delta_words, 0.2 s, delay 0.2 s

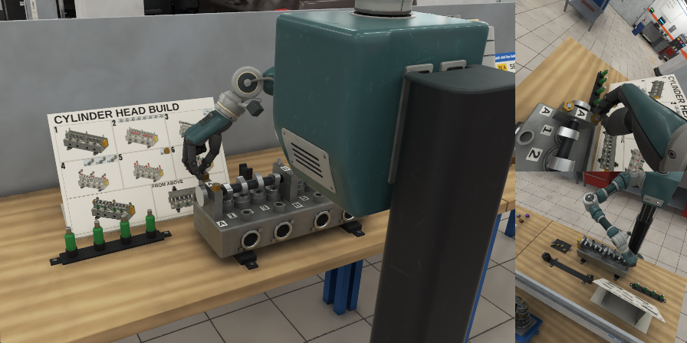R -109 464 1007, -1 100 0, -94 -1 -35, 0, tips 6 51 118, 24 58 126, 8 57 127, -10 43 56, -22 42 51. Base. Camera 640, 1 42 91, 100 -3 0

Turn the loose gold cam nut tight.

R right 4 down 2 away 1 ccw 1 open 19t508476506i501510500m499510499r500497507l501497506 B500500500
